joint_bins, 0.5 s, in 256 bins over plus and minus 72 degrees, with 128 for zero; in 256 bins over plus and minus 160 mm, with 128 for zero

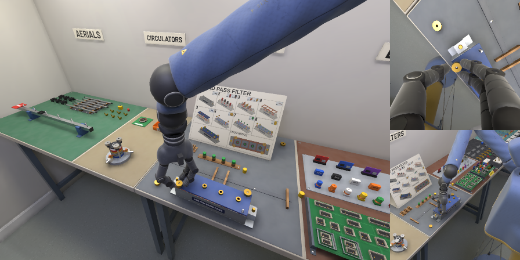R joints 128 -4 -112 118 -51 23 -102, 489 209 94, 0 0 -100, 70 -71 0, 21, tips 0 -23 176, 15 20 178, -15 21 178. Torso joints 595. Camera 139 27 576, 78 27 -57, 32 -95 0

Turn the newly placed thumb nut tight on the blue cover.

136 124 120 129 141 129 35 35 128 128 128 128 128 128 128 128 128 128
